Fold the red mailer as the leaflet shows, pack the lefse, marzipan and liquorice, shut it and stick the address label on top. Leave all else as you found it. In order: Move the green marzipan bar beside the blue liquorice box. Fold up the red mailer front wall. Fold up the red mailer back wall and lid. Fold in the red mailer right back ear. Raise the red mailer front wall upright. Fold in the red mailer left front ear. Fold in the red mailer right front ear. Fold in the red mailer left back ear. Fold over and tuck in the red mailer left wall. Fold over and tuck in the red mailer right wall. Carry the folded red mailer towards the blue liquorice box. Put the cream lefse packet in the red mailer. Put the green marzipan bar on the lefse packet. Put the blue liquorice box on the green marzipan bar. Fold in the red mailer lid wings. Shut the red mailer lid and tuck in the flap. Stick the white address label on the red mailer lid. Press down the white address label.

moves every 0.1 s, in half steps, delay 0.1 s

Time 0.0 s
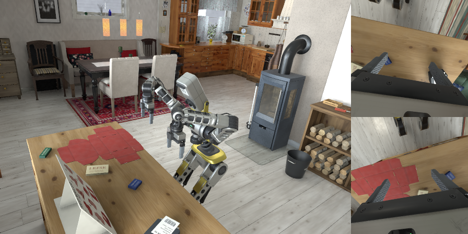C524 R463675628500600500552500415110e468632699 L509678538500600500552500415110e579637549

hold
B500500497
B499500491
B498500482
B497500472
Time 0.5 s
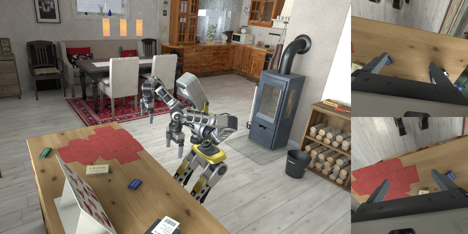C524 R463675629500600500551500414110e468632700 L507678539500600500551500414110e578637549

L498500502 B497500463
R498500502 B496500455
L498500500 B495500448
R500500502 B494500441
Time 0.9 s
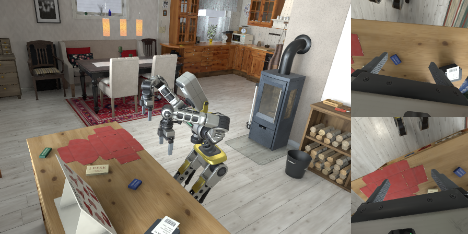C524 R461675642500600500540500408110e474632710 L495678547500600500540500408110e568637548

B494501434
B493501429
B493501425
L500500502 B493500422
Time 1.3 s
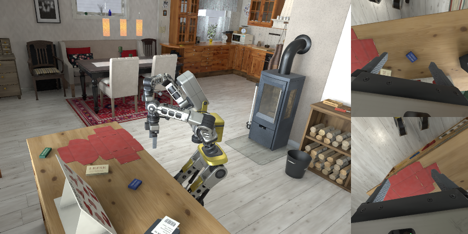C524 R462675663500600500521500402110e488632727 L476678563500600500521500402110e548637550

R500500502 B493500419
B492500418
B492501419
B492501420
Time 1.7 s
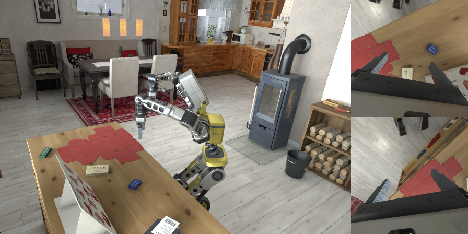C524 R469675689500600500497500400110e510632743 L458678588500600500496500400110e525637557

B493501422
B493500425
B493500429
B494500434
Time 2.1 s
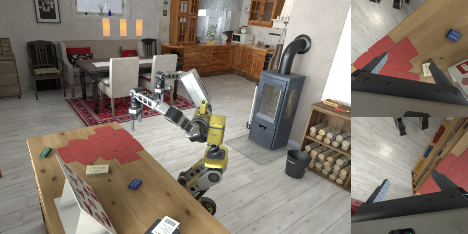C524 R481675710500600500474500404110e534632754 L447678615500600500473500404110e505637569

B495501441
R498500498 B495501448
L500500498 B496500455
B497500463
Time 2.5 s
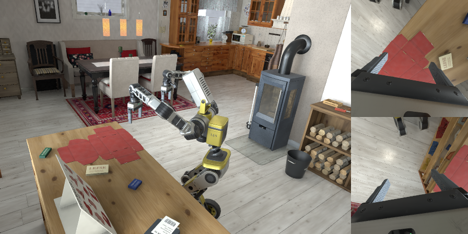C524 R493675723500600500457500410110e554632758 L443678636500600500457500410110e491637582

B497500472
L500500498 B498500481
R500500498 B499500491
R498500498 L500500498 B503500494
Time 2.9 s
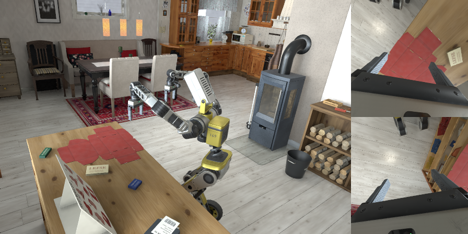C524 R499674729500600500450500413110e563632759 L443678645500600500450500413110e486637589

B512500488
B523499475
R499502504 L497502505 B535499462
B545498451
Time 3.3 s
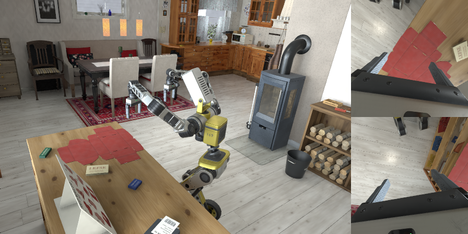C524 R497674735500600500446500416110e563632761 L437678655500600500446500416110e479637594

L499502504 B553497442
B559496435
R501502504 L501500504 B563496430
B565496428
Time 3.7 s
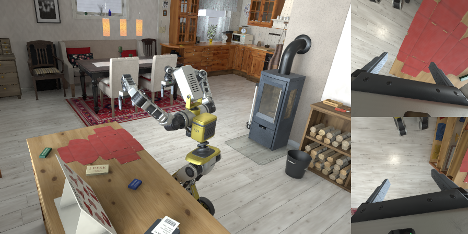C524 R493674762500600500432500427110e562632774 L419678694500600500431500427110e451637624

B565496428
B563496431
B558496436
B552497442
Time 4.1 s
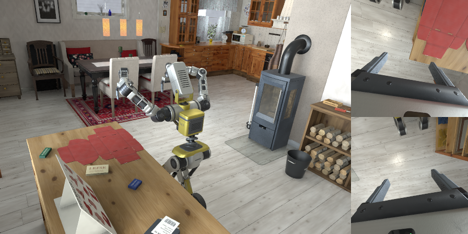C524 R494675793500600500418500443110e564632790 L406678742500600500418500443110e424637667

R502498498 B544498451
B534499462
L499498496 B523499474
R499498496 B511500487
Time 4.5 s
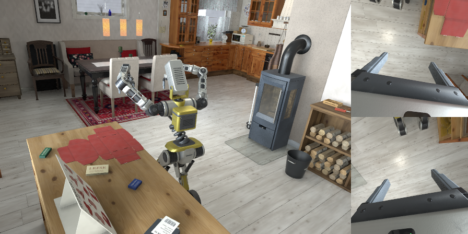C524 R498675812500600500411500455110e568632801 L405678774500600500411500455110e410637701

L499498496 B506500501
B511500514
B523500527
R497504505 L496504503 B536501539
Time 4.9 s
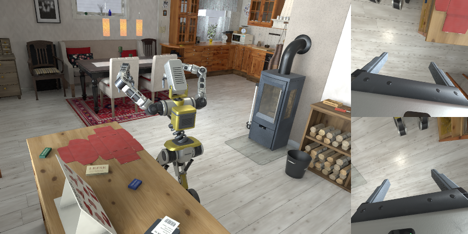C524 R495674815500600500411500454110e566632805 L402678776500600500411500454110e408637706

R496502503 B547502551
R496500501 L498502498 B555503560
B560504566
B564504571
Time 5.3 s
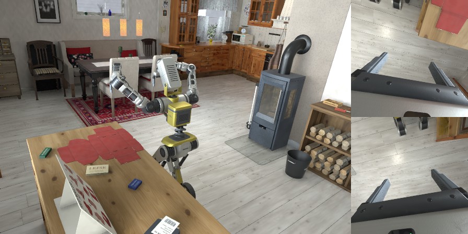C524 R468674828500600500420500440110e543632827 L383678774500600500420500440110e401637705

B566504573
B565504572
B561504568
R500500498 B555504562
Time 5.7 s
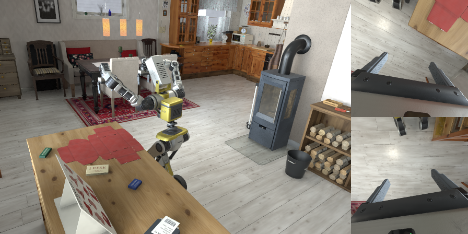C524 R429675839500600500435500424110e504632853 L358678767500600500434500424110e391637704

B548503554
B539502544
B529501532
R504498499 L502498500 B517501519
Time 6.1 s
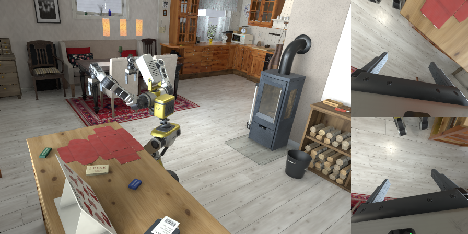C524 R401675840500600500447500415110e470632867 L342678759500600500447500415110e384637701

L502498502
R504498501
hold
hold
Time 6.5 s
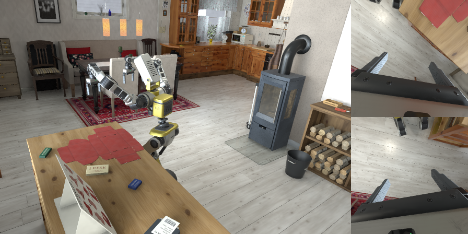C524 R398674840500600500449500414110e463632869 L340678757500600500449500414110e382637700

hold
hold
hold
L498500498
L487496488501500504500
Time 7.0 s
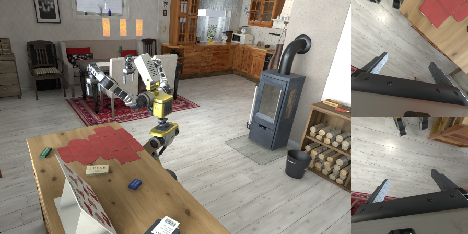C524 R398674840500600500449500414110e463632869 L340678757500600500449500414110e382637700

L471490475502502512500
L455482458503504518500
L439478437502504522500
L426472415499506529500e517512460
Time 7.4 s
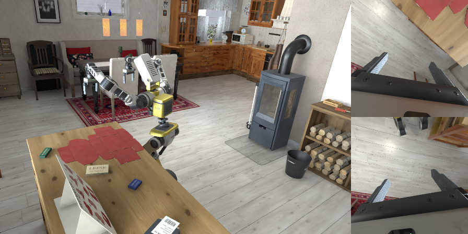C524 R398674840500600500449500414110e463632869 L333675750490600502447496415110e383638697

L418468392496506533500e521514453
L413466370493506536500e520524447
L413470346487506537500e520534445
L418478322478506535500e521542443
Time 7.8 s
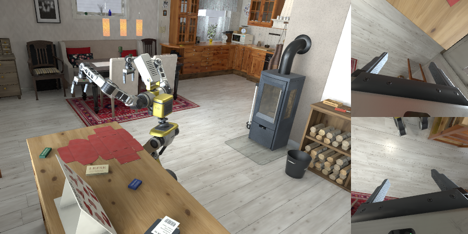C524 R398674840500600500449500414110e463632869 L315669725466594500446480418110e387642687

L431488302472506532500e523548440
L444502289464504525500e519556443
L458520284458504516500e513566451
L472538285453504507500
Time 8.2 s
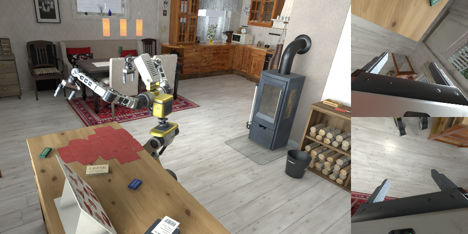C524 R398674840500600500449500414110e463632869 L301667682447583482449453428110e391653675

L488558292449506498500
L500574311446510486500
L506588334444512476500e490582482
L509596358445514468500
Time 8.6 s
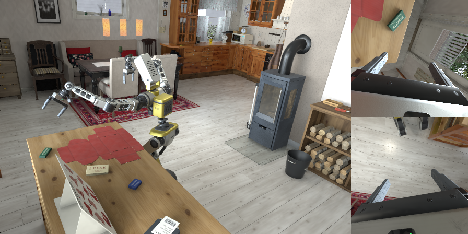C524 R398674840500600500449500414110e463632869 L299681640449574457442433453110e392668667

L508600386445518460500
L505594413448522455500e478572510
L500586439450524453500e472568516
L494578460454524452500e474558521
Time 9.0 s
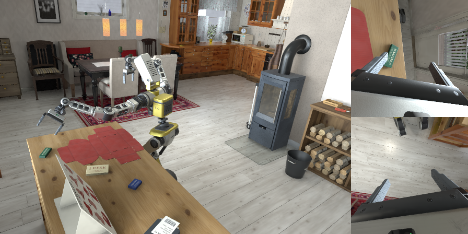C524 R398675840500600500449500414110e463632869 L300701617462567436419443488110e389685667

L490564478458526453500e472550524
L486552491463524454500e475540527
L484542501468522459500e477534527
L481530508473520467500e480528524
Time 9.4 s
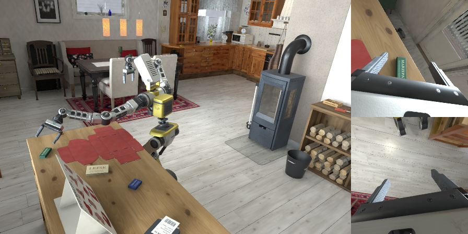C524 R398674840500600500449500414110e463632869 L298715613471557423405475518110e383696672

L483522509478516472500e484520522
L485514509482514479500e487516515
L491508506489508486500e492508512
L494504503495504493500
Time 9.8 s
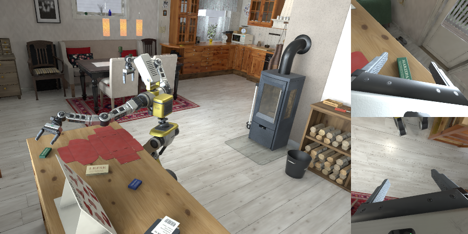C524 R398674840500600500449500414110e463632869 L294719615472551418405498531110e379701676

hold
hold
hold
L503532493500498502497
L506562489500496502500
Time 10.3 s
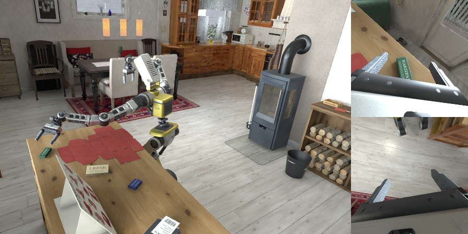C524 R398674840500600500449500414110e463632869 L294719615472550418405500532110e379701677

L506576489500496500497
L503570493
L502554498500498500497
L500534500
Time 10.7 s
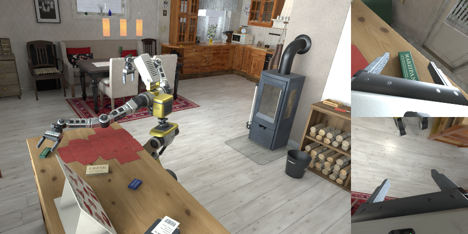C524 R398674840500600500449500414110e463632869 L295733613474550417405500530104e378705679

L500518500500500500497
L500508500
L500504500500500500497
hold
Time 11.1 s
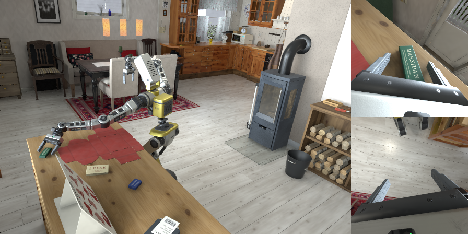C524 R398674840500600500449500414110e463632869 L295739613474550417404500529098e378707681

L500500500500500500497
hold
L500500500500500500497
hold
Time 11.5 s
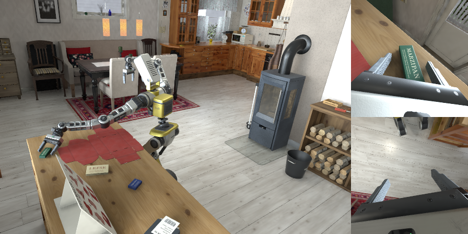C524 R398674840500600500449500414110e463632869 L295739613474550417404500529092e378707681

L500500500500500500497
hold
L500500500500500500497
hold
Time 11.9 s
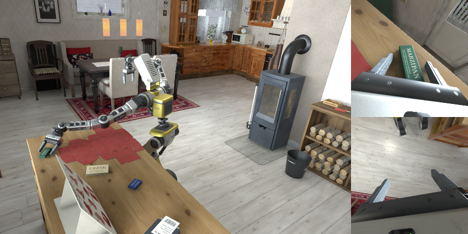C524 R398674840500600500449500414110e463632869 L295739613474550417404500529086e378707681

L500500500500500500497
hold
L500500500500500500497
hold
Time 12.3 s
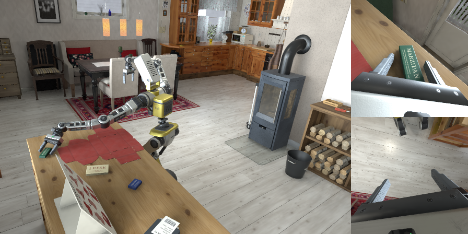C524 R398674840500600500449500414110e463632869 L295739613474550417404500529080e378707681

L500500500500500500497
hold
L500500500500500500497
hold
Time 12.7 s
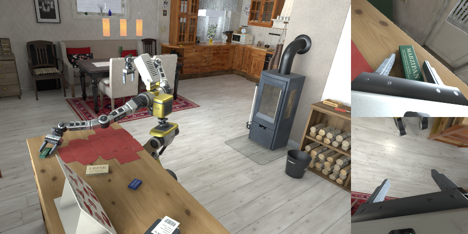C524 R398674840500600500449500414110e463632869 L295739613474550417404499529074e378707681

L500500500500500500497
hold
L500500500500500500497
hold
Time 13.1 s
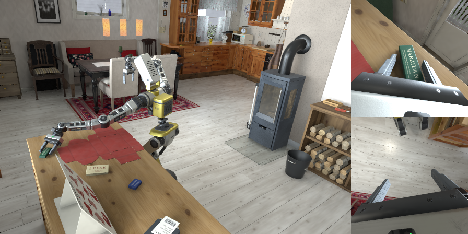C524 R398674840500600500449500414110e463632869 L295739613474550417404499529068e378707681

L500500500500500500497
hold
L500500500502500500497
hold
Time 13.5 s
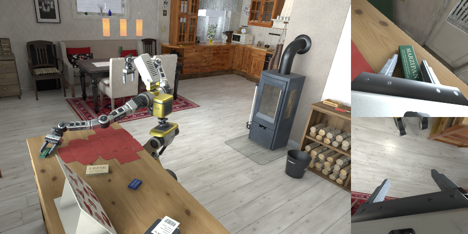C524 R398674840500600500449500414110e463632869 L295739613474550417404499529062e378707681

L500500500500500500497
hold
L500500500500500500497
hold
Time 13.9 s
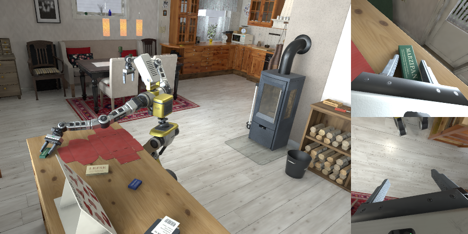C524 R398674840500600500449500414110e463632869 L295739613474550417404499529056e378707681

L500500500500500500497
hold
L500502500500500498497
hold
